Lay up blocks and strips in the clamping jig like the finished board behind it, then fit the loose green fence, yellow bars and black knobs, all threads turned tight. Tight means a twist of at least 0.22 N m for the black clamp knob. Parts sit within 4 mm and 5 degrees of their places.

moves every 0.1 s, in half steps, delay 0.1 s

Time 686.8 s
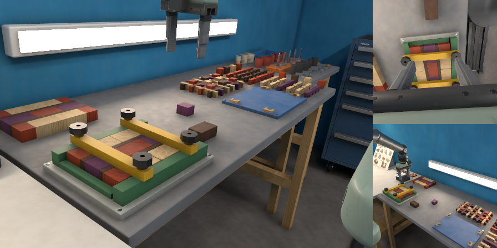C522 R501527420500600500578500438070e574432381

done
